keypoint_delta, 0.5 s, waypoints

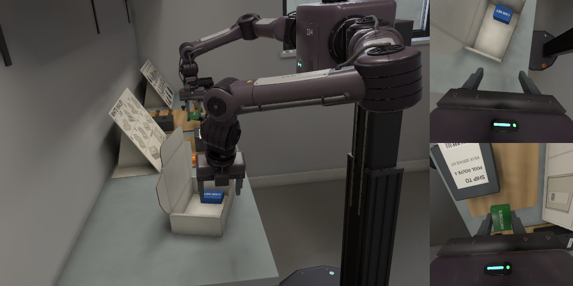R -136 482 1545, 0 100 0, -100 0 5, 39. L -25 445 768, -8 91 40, 100 5 8, 80. Base. Camera 1476, -3 38 92, 100 8 0

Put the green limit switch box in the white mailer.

R567498316486500499513500501 L500500500 B500500500
